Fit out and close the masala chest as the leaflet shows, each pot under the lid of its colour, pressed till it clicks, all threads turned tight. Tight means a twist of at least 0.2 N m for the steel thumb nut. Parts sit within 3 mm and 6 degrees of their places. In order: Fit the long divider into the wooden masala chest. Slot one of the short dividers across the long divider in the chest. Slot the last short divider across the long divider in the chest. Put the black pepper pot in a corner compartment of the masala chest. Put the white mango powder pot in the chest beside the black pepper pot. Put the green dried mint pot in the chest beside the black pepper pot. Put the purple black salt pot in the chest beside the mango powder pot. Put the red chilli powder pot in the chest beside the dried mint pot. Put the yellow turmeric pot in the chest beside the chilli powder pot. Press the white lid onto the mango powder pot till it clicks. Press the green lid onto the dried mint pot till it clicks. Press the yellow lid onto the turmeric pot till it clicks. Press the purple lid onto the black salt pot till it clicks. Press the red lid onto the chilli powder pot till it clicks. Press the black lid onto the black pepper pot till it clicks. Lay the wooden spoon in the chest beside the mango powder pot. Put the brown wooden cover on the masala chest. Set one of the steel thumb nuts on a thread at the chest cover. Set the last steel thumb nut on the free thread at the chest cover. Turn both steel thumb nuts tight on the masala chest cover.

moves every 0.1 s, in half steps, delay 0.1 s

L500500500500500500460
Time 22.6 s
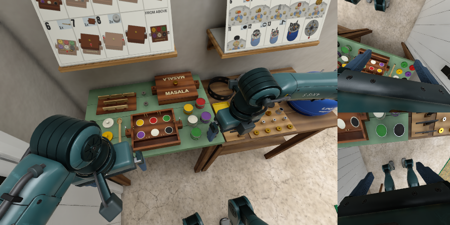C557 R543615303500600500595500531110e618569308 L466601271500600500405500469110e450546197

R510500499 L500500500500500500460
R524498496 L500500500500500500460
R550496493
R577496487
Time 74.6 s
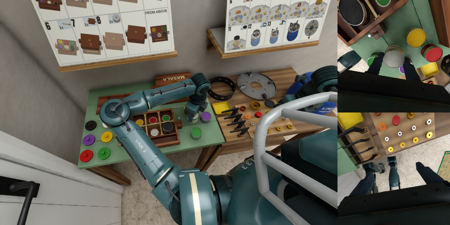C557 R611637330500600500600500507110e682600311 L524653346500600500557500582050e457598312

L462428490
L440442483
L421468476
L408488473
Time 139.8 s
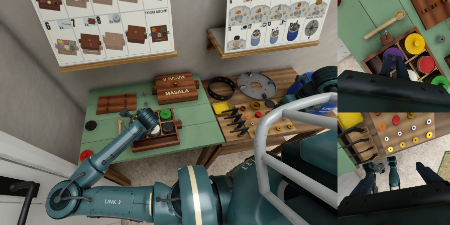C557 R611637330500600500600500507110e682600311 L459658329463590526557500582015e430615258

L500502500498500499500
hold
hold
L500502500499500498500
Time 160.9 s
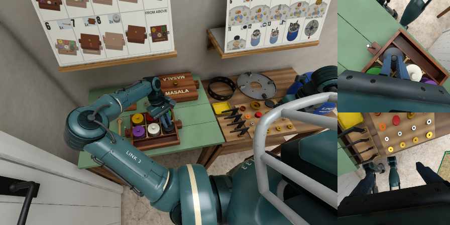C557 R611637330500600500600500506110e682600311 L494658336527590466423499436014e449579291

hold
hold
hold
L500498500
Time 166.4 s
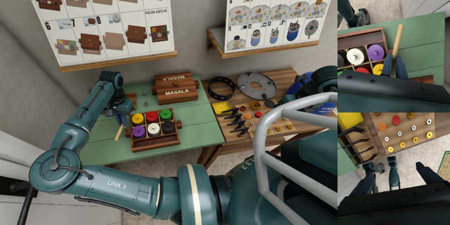C557 R611637330500600500600500506110e682600311 L446644330492597476404499528011e437586269

L561510479498556501500
L559512480500556500500
L559514480499558498500
L559514482499558498500
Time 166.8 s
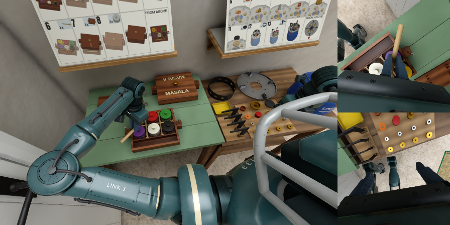C557 R611637330500600500600500506110e682600311 L459647325482597481425499566011e437585268

L559514482500558500500
L559516480500556500500
L559524480500556500500
L554532483498552501500
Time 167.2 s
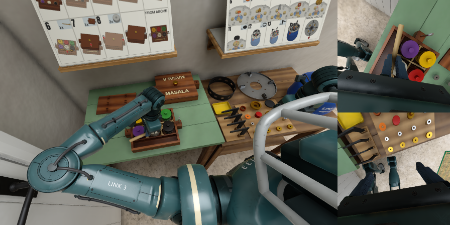C557 R611637330500600500600500506110e682600311 L472650321475596490460499592011e438583270

L538538488499536498500
L519538493499518498500
L508526498499506498500
hold
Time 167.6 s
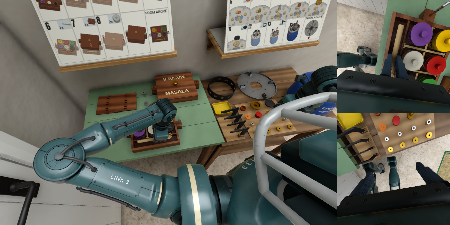C557 R611637330500600500600500507110e682600311 L479658319474596495482500598011e440582274

L500500500
hold
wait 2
L500502500
L500508500501500498500
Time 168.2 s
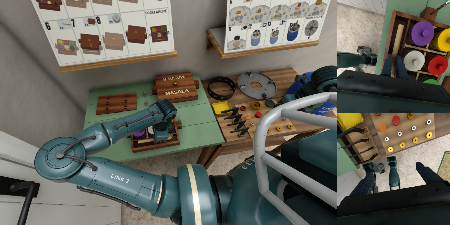C557 R611637330500600500600500506110e682600311 L479658319474596495482500598011e440582274

L500512500
L500512500
L500510500
L500510500e495510503
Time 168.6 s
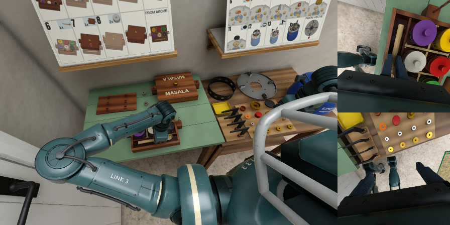C557 R611637330500600500600500506110e682600311 L479660319475597496482500598011e439583274

L500512500
L500512500
L500512500
L501510502
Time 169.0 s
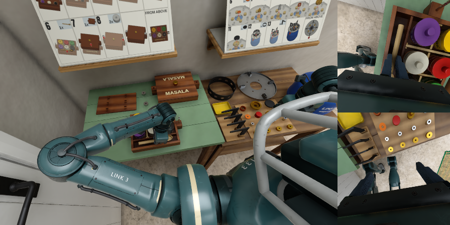C557 R611637330500600500600500507110e682600311 L479663319475597496482500598011e439585276

L500510500
L500510500
L500512500
L500512500
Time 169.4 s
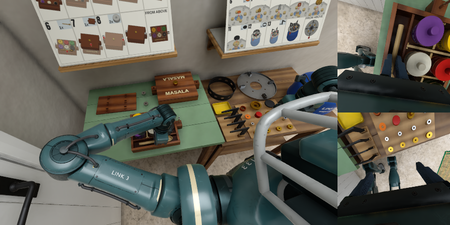C557 R611637330500600500600500506110e682600311 L479665319475597496482500598011e439585277

L500512500
L500510500
L500508500
hold
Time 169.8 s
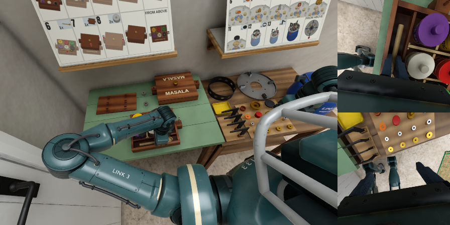C557 R611637330500600500600500506110e682600311 L479668319475597496482500598011e439585278

L500502500
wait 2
L500502500499500498510
L500502500499500498503
L500500500
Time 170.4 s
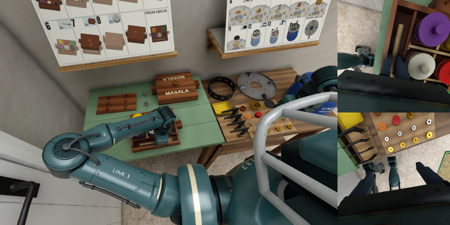C557 R611637330500600500600500506110e682600311 L479668319476597496482500598014e439586278

L500496500
L500494500
hold
hold
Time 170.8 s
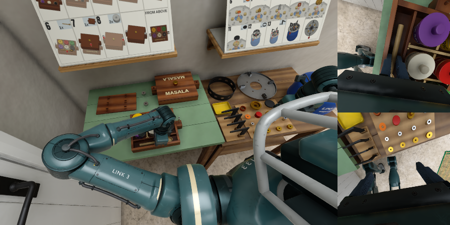C557 R611637330500600500600500506110e682600311 L479668319476597496482500598013e439586277

hold
L500484500
L500466500
L500438500
L500416500
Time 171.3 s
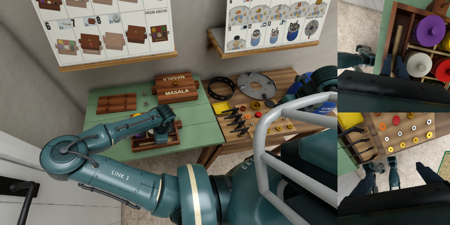C557 R611637330500600500600500506110e682600311 L479665319476597496482500598013e439585276

L500408500501500502500
L500414500501500502532
L500434500
L500458500
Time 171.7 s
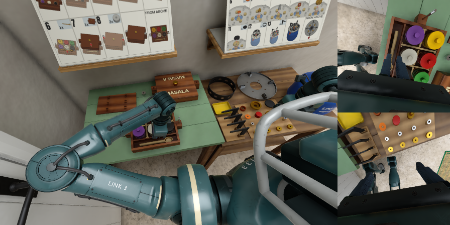C557 R611637330500600500600500507110e682600311 L479646319475597496482499598014e440580270

L500482500
hold
L500500500
hold
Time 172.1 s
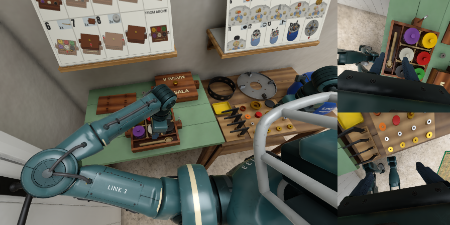C557 R611637330500600500600500506110e682600311 L479640319475597496482499598046e440579268

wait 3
L498500499
L494500500
L489500499500498500500
L487498497502496499500
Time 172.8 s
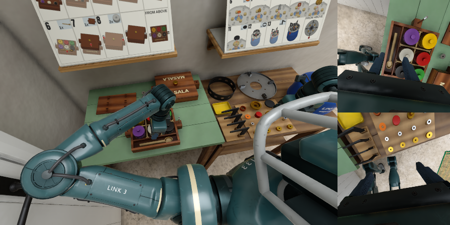C557 R611637330500600500600500506110e682600311 L479640319475597496482499598046e440579268

L482498496e493508481
L480498495502498499500e496504478
L478498496502496501500e494508477
L478500494504496501500e493512475
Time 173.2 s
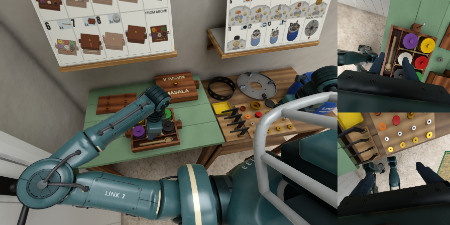C557 R611637330500600500600500506110e682600311 L475640318476597497480498598046e439581264

L475500492504496499500e490516472
L475502490504496499500e490518472
L475504490503498497500e492522471
L475506492501498498500e488526472
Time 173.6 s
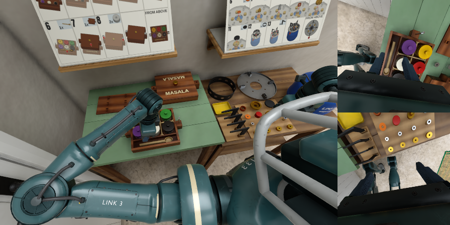C557 R611637330500600500600500507110e682599311 L469640316477597499477495597046e436585258

L477508492503498497500e491528475
L479510493503500497500e491528475
L484512494503502495500e490534480
L487514497503504495500e490540484
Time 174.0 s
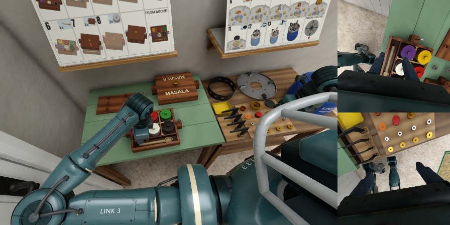C557 R611637330500600500600500506110e682600311 L464642315480598501476494597046e434591252

L491516498503506495500e491542488
L496518501503508495500e492542494
L499518504503510495500e491544498
L504518507501512496500e491544506
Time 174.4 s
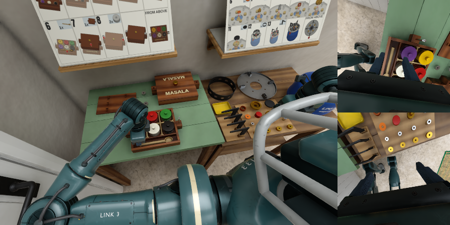C557 R611637330500600500600500506110e682600311 L463646315484599504481493598046e432600249

L509516512501514498500e492542515
L512514515504516499500e493540519
L515512519504520499500e496534524
L518510520502520501500
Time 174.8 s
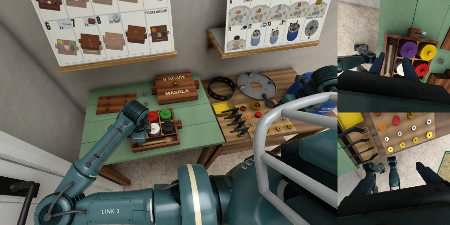C557 R611637330500600500600500506110e682600311 L465649318487599508492491599046e431609252

L520508521503522503500
Re499500498 L521504523503522503500e499518535
Re500502500 L521502525502522506500e502510539
L522498527503524510500e501506541
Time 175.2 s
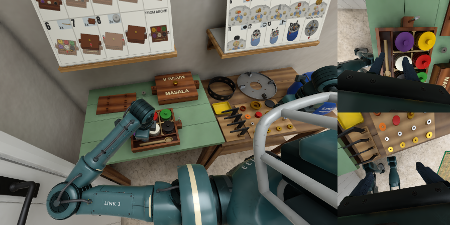C557 R611637330500600500600500507110e682600311 L469651322486598512508489599046e430615259

Re498500501 L519494526503524512500e505500540
L518492522504522514500e502496537
Re499498498 L516488522504522514500e506490536
L514488521504522515500e506486531
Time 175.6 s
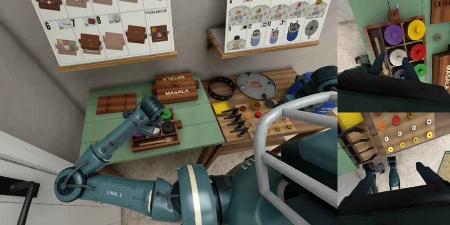C557 R611637330500600500600500507110e682600311 L474649328480596517527489596046e431615268

L510484520505518517500e508480531
L507482519503516518500e506478529
L505482517502516516500e509478527
L502482516502514516500e508474521
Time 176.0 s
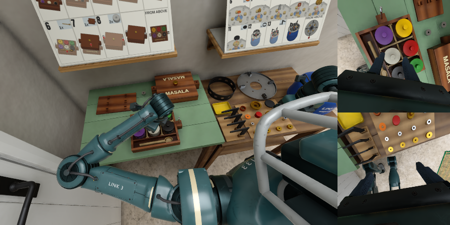C557 R611637330500600500600500506110e682599311 L476646332470593523541491591046e433611275

L502482514503512518500e507470519
L501482512503512518500e507474517
L499484511502510516500e506480513
L496484509504508514500e506476507
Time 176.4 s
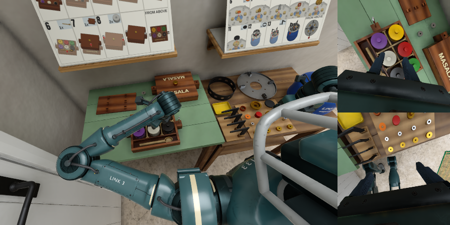C557 R611637330500600500600500506110e682599311 L476642335461588527551496586046e434605280

L496484507503506512500e506482507
L497486505501504510500e506484509
L497490505500504508500e505484505
L499492504502504506500
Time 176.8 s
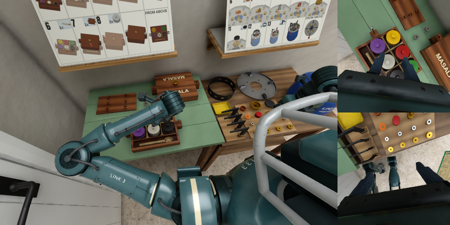C557 R611637330500600500600500506110e682599311 L475639337455584530554499584046e436601281

L499494502501502504500
hold
hold
L506484507
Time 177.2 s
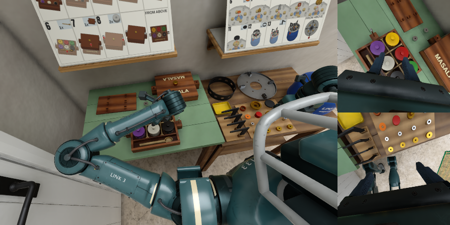C557 R611637330500600500600500506110e682599311 L475638337453583531556500583046e436600282

L513472517
L532488543e529464546
L549514567e543458567
L557528580500502500500e552472579
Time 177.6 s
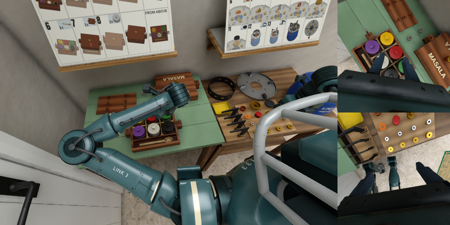C557 R611637330501600500600499506110e682599311 L480635344453583531556500583046e439596287

L557534582e555488580
L554534585e560494577
L553532587
L551530590
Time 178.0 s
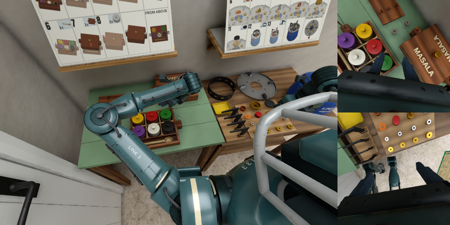C557 R611637330501600500600499507110e682599311 L492642362453583531556500583046e452591304

L548526593
L543522596500502500500
L539520599
L535518598502502499500e573514547
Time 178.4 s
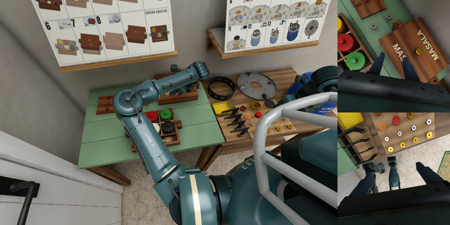C557 R611637330501600500600499506110e682599311 L501647382453583531556501583046e466594318

L531514591e571514539
L523514568e553516527
L513518542
L505512519
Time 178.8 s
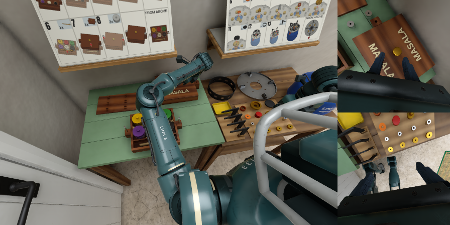C557 R611637330500600500600500506110e682599311 L507650399453583531557501582046e481597327

hold
L498500501
hold
hold
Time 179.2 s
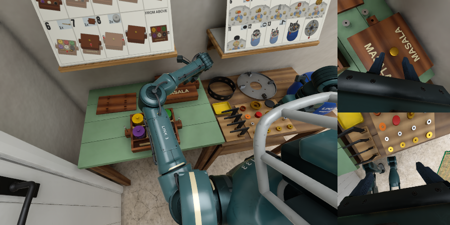C557 R611637330500600500600500507110e682599311 L508651400453583532557500582046e483598328

hold
L495506503
L489514507
L486520508
L486520510
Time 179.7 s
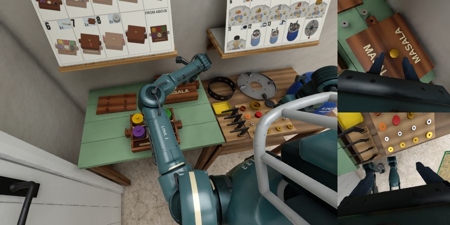C557 R611637330500600500600500506110e682599311 L506653401453583532557500582046e482599328

L488520509
L489520507
L491518506
L491514506
